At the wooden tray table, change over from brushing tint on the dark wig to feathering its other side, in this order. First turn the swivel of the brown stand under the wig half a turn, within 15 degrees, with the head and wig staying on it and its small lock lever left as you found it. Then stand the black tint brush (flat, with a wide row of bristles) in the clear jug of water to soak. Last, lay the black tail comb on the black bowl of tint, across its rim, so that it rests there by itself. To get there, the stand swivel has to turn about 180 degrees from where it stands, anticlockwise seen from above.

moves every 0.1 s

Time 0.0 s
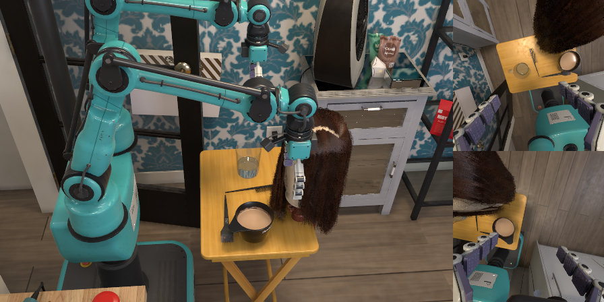C540 R540713477500600500506500400116e436628480 L520698570500600500506500400116e413623569

R499498500500500500460 L499499500
R500496503500504500460
R501491507500511500460
R503485513500521500460 L499498500
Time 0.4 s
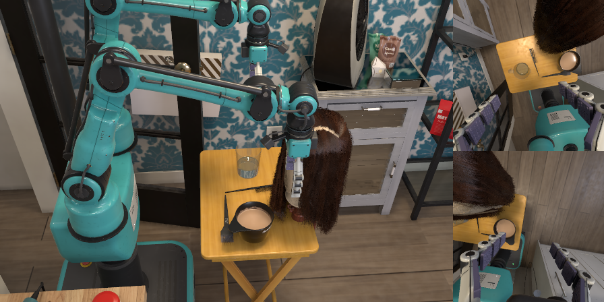C540 R541712479500600500500500400083e436628480 L520699570500600500506500400116e414623569

R504478520500531500500
R505473525500539500500
R506470528500543500500
R507469529500545499500
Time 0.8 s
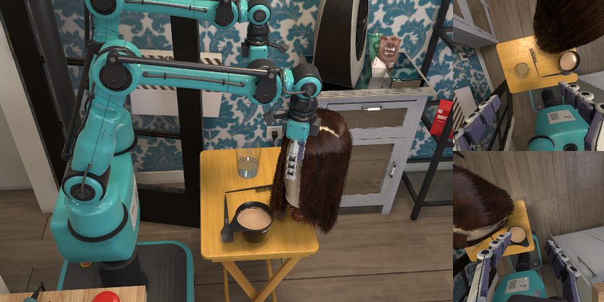C540 R543703487499600500458500409074e436628482 L520698570500600500506500400116e414623569

R508469529500545499500
R508471529500546499500
R507473529500546500500
R507477529501546500500
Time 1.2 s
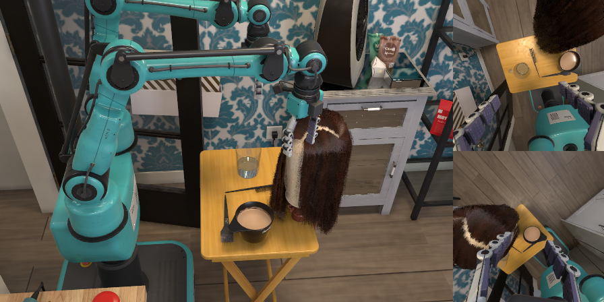C540 R546694496500600499418499443074e439629484 L520698570500600500506500400116e414623569

R507480528501546499500
R507485528501546499500
R507488528500546499500
R507492529500546500500
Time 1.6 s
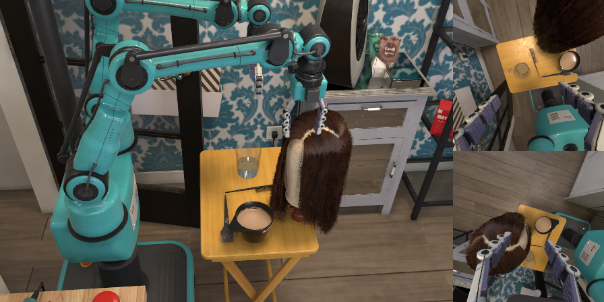C540 R549690505500600500400500492074e442631487 L520698570500600500506500400116e414623569

R507495529500546500500
R507497529500546500500
R507498529500546499500
R507498528500545499500
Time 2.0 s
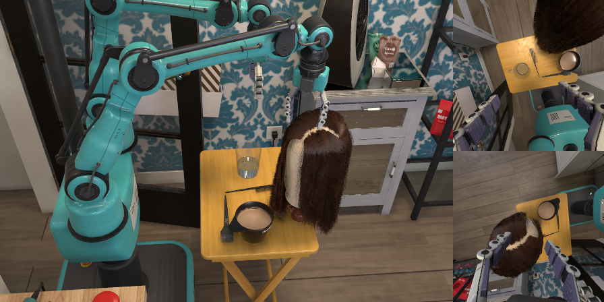C540 R552689515500600499410500543074e447634491 L520698570500600500506500400116e413623569

R507499527501544499500
R506499523501537499500
R504499518501529500500
R502499511500519500500
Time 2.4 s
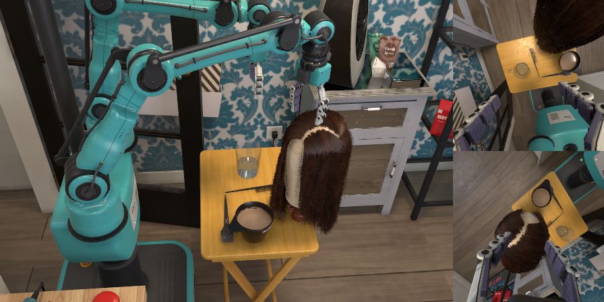C540 R554689523500600500435500576074e451637494 L520698570500600500506500400116e413623569

hold
R499498502
hold
hold
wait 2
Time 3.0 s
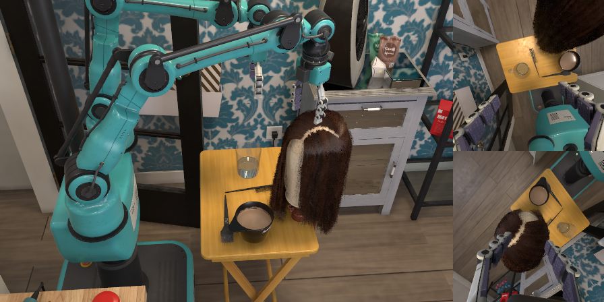C540 R554689524500600500439500579074e452638494 L520698570500600500506500400116e413623569

hold
R498497499
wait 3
R500499499
R505505500500499500500
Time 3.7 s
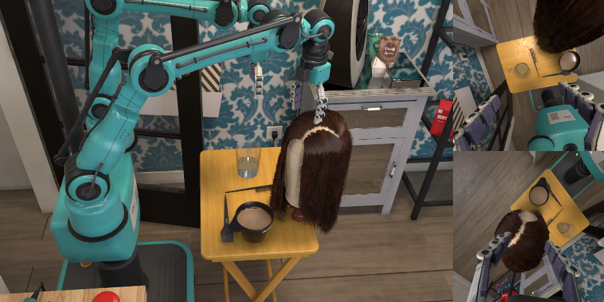C540 R554689523500600500439500579074e452638494 L520698570500600500506500400116e413623569

R512512501500497500500
R518519501500496500500
R520522501500496500500
R515522501
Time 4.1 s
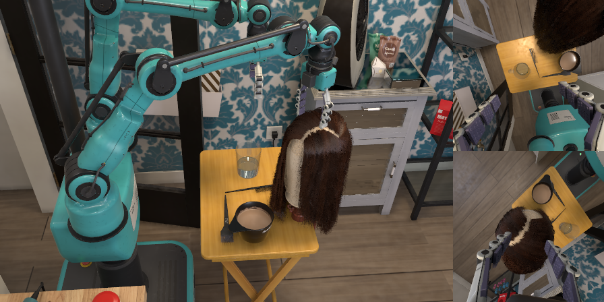C540 R559694524499600499436500577074e456641495 L520698570500600500506500400116e413623569

R509519501500498499500
R503515500
R500512500
R500510499500500500500
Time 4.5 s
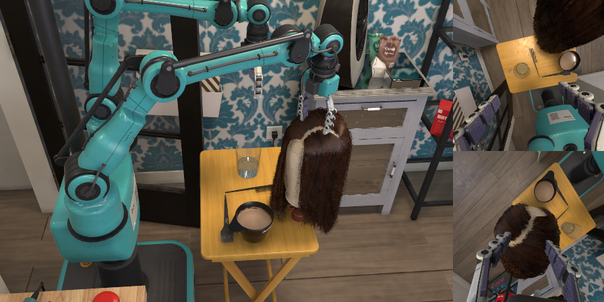C540 R561699524500600500435500576075e458643496 L520698570500600500506500400116e413623569

R501509498
hold
hold
hold
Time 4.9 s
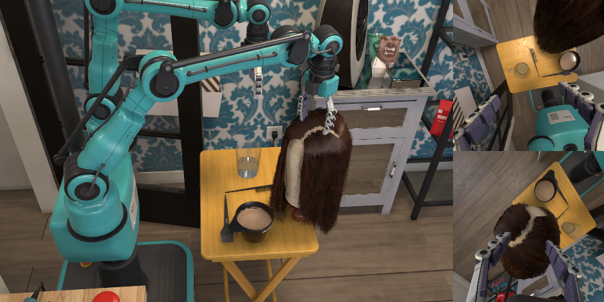C540 R561699524500600500435500576076e458643496 L520698570500600500506500400116e414623569

R501507498499497500510
R501507498499492500500
R501507498499486501500
R501505499499480501500
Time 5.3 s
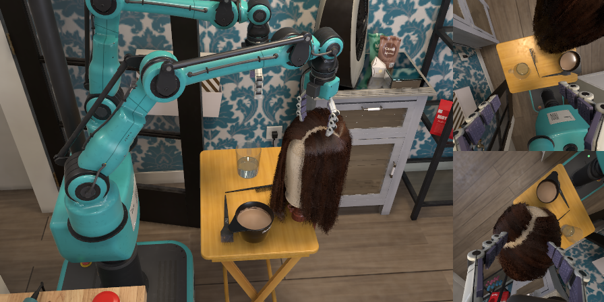C540 R562701524500600500428500569087e458643496 L520699570500600500506500400116e414623569

R499501498499474500500
R499501499500468500490
R499501498500463500500
R499501498500461500500
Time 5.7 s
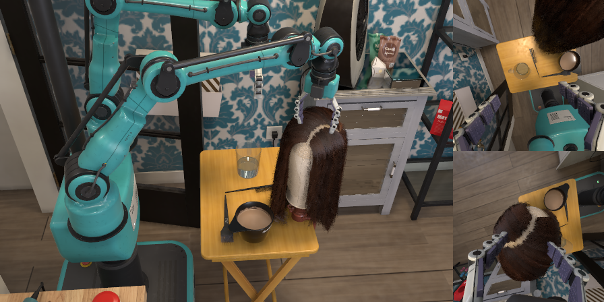C540 R562700524500600501408500539086e458643496 L520698570500600500506500400116e414623569

R499501498499460500500
R499503499499459500500
R499505499499459500500
R499504498499459500500
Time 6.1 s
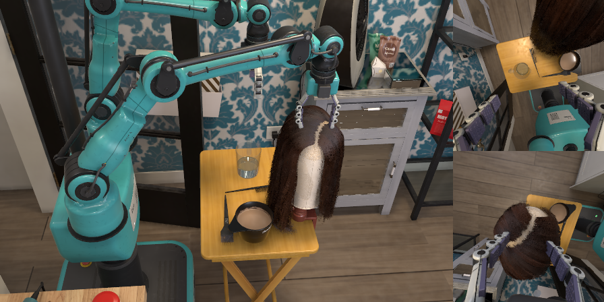C540 R562700524500600501400500493080e458643496 L520698570500600500506500400116e414623569

R499504498499459500500
R499504498499459500500
R499504498499459500500
R499504498499459500500
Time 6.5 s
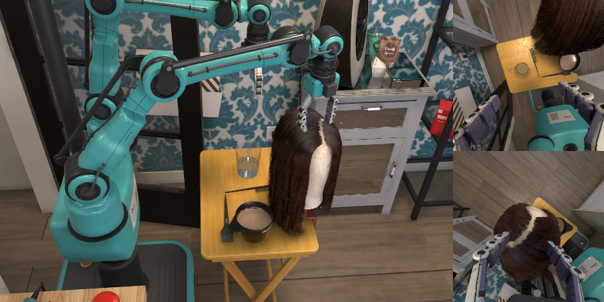C540 R562700525500600501414501449080e458643496 L520698570500600500506500400116e414623569

R499504498499459500500
R499504497499459500500
R499504497499459500500
R499504497499459500500
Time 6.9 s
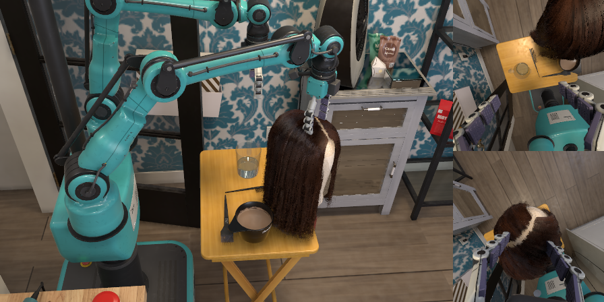C540 R562700525500600501447501415080e458643496 L520698570500600500506500400116e414623569

R499504497499460500500
R499504497499460500500
R499504497499459500500
R499504496499459500500
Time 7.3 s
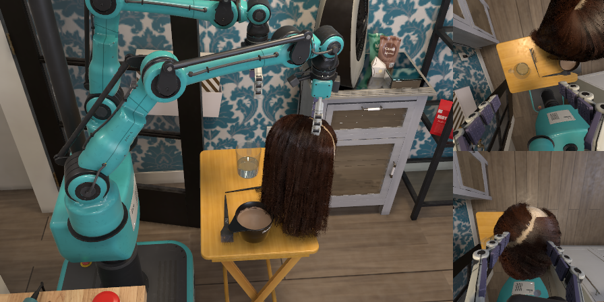C540 R561700525500600501491501400080e458643496 L520698570500600500506500400116e414623569

R499504496499459499500
R500504496499459499500
R500504496499459499500
R500505496499459500500
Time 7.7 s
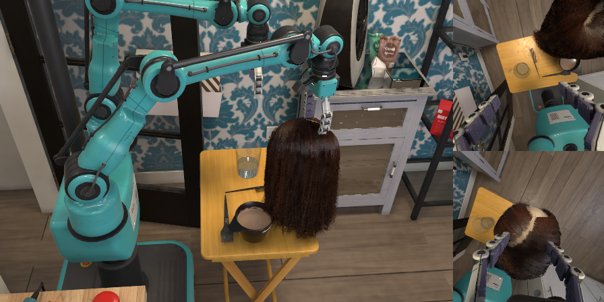C540 R561700525500600501537501407080e458643496 L520698570500600500506500400116e414623569

R500505496499460500500
R500505496499460500500
R500505496499461499500
R500504496499462499500
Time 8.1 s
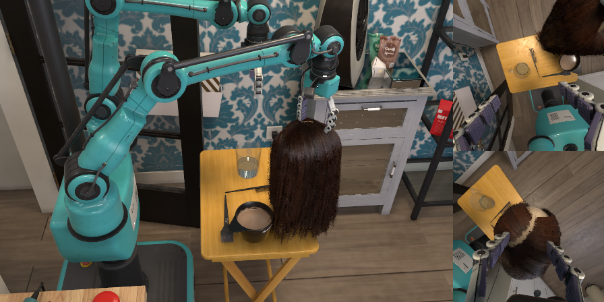C540 R561700525499600501574501433080e459643496 L520698570500600500506500400116e414623569

R501504496500467499500
R501505496500472499500
R501505496500479499500
R501505496499485499500
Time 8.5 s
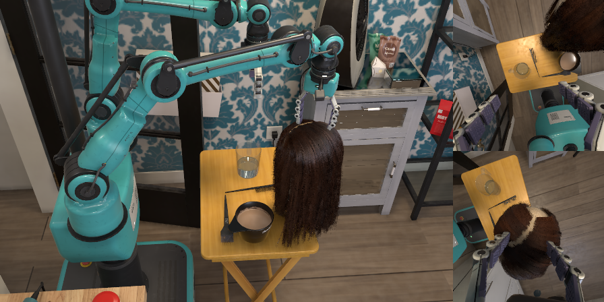C540 R561700525499600501591501460080e459643496 L520698570500600500506500400116e414623569

R501505496499495499500
R501505497500505499500
R501505497500517499500
R501505497500525499500
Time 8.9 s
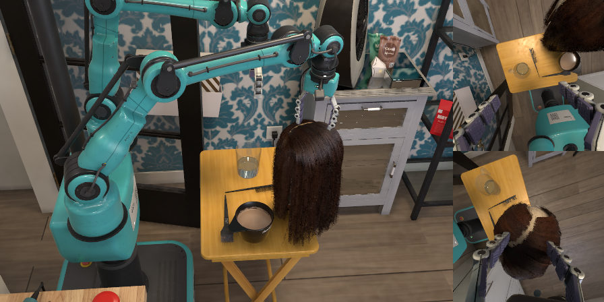C540 R561700525499600500589501454080e459643496 L520698570500600500506500400116e414623569

R501505497500529499500
R501505497500530499500
R501505497500526499500
R501505497500520499500
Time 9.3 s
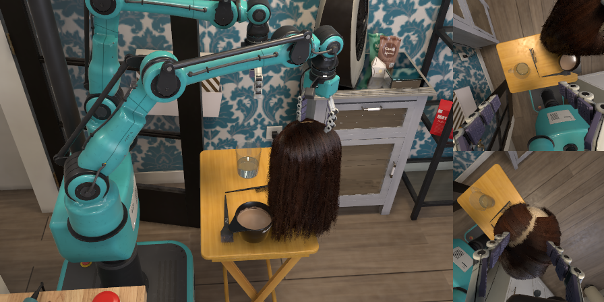C540 R561700525499600500570501428080e459643496 L520698570500600500506500400116e414623569

R501505497500512499500
hold
hold
R501505497499501499500
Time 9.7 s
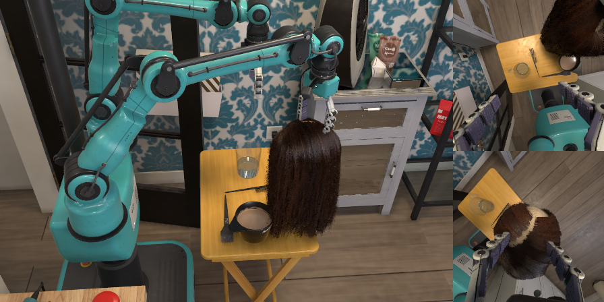C540 R561700525499600501564501423080e458643496 L520698570500600500506500400116e414623569

hold
hold
hold
hold
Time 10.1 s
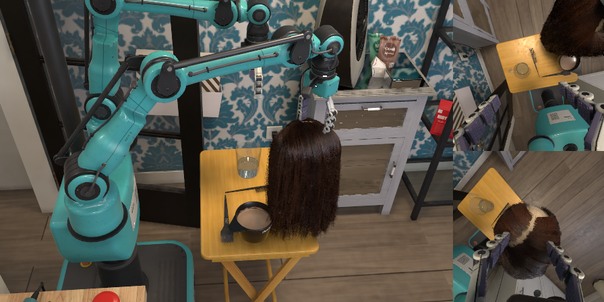C540 R561700525499600500564501423080e459643496 L520698570500600500506500400116e414623569

hold
R501496497500500499507 L496508494500506500460
R498487496 L493518489500513500460
R488478493 L487533481500524500460
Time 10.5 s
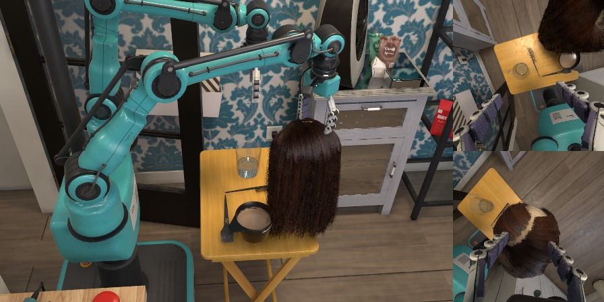C540 R561698524499600500564501423087e459643496 L519702568500600500498500400100e413623569

R475469488 L482543476500532500460
R472464476500501499500 L477551472500538500460
R478461463 L476554470500540500460
R490461452500502500500 L478557469500541500500
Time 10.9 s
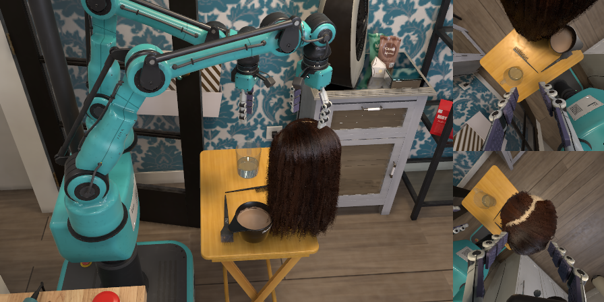C540 R553687516500600500563500423087e451637492 L512719559500600500457500410036e412623568

R499462449500502500500 L479558468500542500500
R503463449500502500500 L478558469500542500500
R504465453500502500500 L477557469499542500500
R503471462 L476557469499542500500
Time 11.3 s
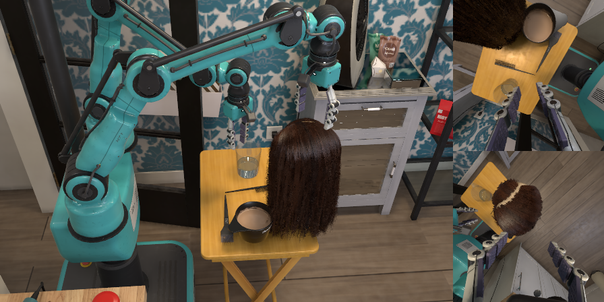C540 R554675500500600501562501421087e451636487 L505739549500600500420501440036e416624566

R502479472499501500500 L477557469499542501500
R501488484 L478555470500541501500
L479551472500538501500
L482541478500531500500
